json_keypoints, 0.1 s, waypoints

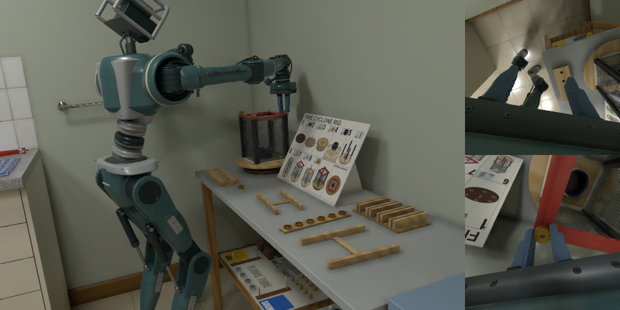R 628 -209 1028, 1 0 -100, -13 99 0, 23. L 405 195 1117, 0 1 -100, 62 -78 -1, 73. Base. Camera -680 -1391 1251, 62 75 -23, 75 -65 -8
{"right": {"points": [627.5, -208.1, 1147.8, 631.1, -230.0, 1027.9, 625.3, -187.0, 1027.7]}, "left": {"points": [405.1, 193.9, 1236.6, 433.5, 158.2, 1116.3, 376.0, 231.0, 1116.9]}, "base": [0.0, 0.0, 0.000]}

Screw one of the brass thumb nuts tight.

{"right": {"points": [627.5, -208.1, 1147.7, 629.5, -218.6, 1027.8, 626.8, -198.7, 1027.7]}, "left": {"points": [444.7, 132.3, 1222.7, 477.3, 110.8, 1102.7, 412.2, 153.6, 1102.6]}, "base": [0.2, 0.5, -0.001]}
